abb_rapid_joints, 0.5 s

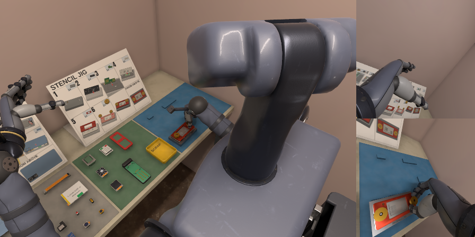R joints -3 20 6 117 -5 -88 43, 449 -392 48, 0 0 -100, 71 -70 0, 23, tips 15 27 124, 24 65 125, 7 66 126, -10 42 57, -23 41 52. L joints 32 13 -4 113 60 -52 51, 587 75 441, 18 -98 -9, -95 -15 -29, 96, tips 15 12 123, 21 -106 124, 4 -106 125, -13 -107 122, -28 -104 102. Torso joints 796. Base. Camera -1 224 824, 46 -55 -70, -77 -64 0
T_ROB_R: MoveAbsJ [-3.1,20.3,6.2,116.6,-4.5,-87.9,43.3], vmax, fine, tool0;
T_ROB_R: g_MoveTo 23.3;
T_ROB_R: Set_thumb [15.1,27.3,124.2];
T_ROB_R: Set_index [24.2,64.9,125.4];
T_ROB_R: Set_middle [6.7,66.2,125.6];
T_ROB_R: Set_ring [-9.9,42.2,57.3];
T_ROB_R: Set_little [-22.5,41.2,52.0];
T_ROB_L: MoveAbsJ [31.8,12.8,-4.4,112.6,60.2,-52.3,51.0], vmax, fine, tool0;
T_ROB_L: g_MoveTo 96.0;
T_ROB_L: Set_thumb [15.0,12.0,123.1];
T_ROB_L: Set_index [21.1,-105.7,124.2];
T_ROB_L: Set_middle [4.0,-106.2,125.3];
T_ROB_L: Set_ring [-12.6,-106.9,121.5];
T_ROB_L: Set_little [-28.1,-104.4,102.2];
Set_torso [796.5];
Set_base [0.0,0.0,0.0];

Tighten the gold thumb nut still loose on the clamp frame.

T_ROB_R: MoveAbsJ [-12.1,43.6,9.0,110.7,46.7,-61.8,-3.0], vmax, fine, tool0;
T_ROB_R: g_MoveTo 34.2;
T_ROB_R: Set_thumb [15.1,22.3,124.2];
T_ROB_R: Set_index [24.2,71.9,125.4];
T_ROB_R: Set_middle [6.7,71.2,125.6];
T_ROB_R: Set_ring [-9.9,41.2,61.3];
T_ROB_R: Set_little [-21.3,40.8,56.4];
T_ROB_L: MoveAbsJ [31.8,12.8,-4.4,112.5,60.4,-52.3,50.9], vmax, fine, tool0;
Set_base [0.0,-0.1,0.0];
